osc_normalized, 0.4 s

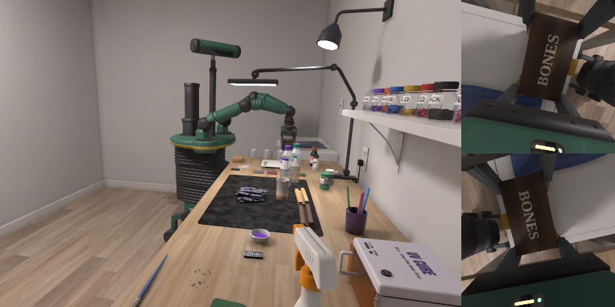R 619 9 64, -3 17 -99, 99 15 0, 72. L 601 128 63, 1 -8 -100, -99 -15 0, 72. Base. Camera 865 -1958 407, -32 93 -20, 94 33 2

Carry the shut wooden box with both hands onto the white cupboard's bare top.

[0.001, 0.001, -0.014, 0.000, 0.000, 0.000, -0.12, -0.004, -0.002, -0.012, -0.003, -0.006, 0.000, -0.12, 0.000, 0.000, 0.000]
